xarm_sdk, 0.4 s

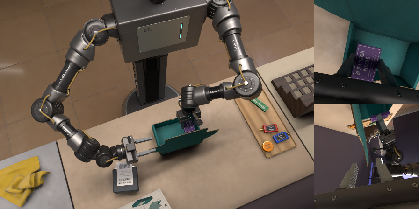R 504 -164 1113, 0 99 -17, -100 0 -1, 44. L 420 56 966, 24 1 -97, 1 -100 0, 54. Base. Camera 793 -231 2251, -38 12 -92, 29 96 1
right.set_servo_cartesian([504.2, -163.7, 1113.5, -175.8, 80.2, -85.8])
right.set_gripper_position(340)
left.set_servo_cartesian([420.4, 56.5, 965.7, -179.8, -14.1, 0.3])
left.set_gripper_position(416)
base.move(0.0, 0.0, 0.0)

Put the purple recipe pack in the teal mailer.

right.set_servo_cartesian([503.6, -163.5, 1113.6, -175.7, 80.2, -85.6])
left.set_servo_cartesian([430.1, -42.4, 965.7, -180.1, -14.2, 0.3])
left.set_gripper_position(339)
base.move(-0.1, 0.0, 0.0)
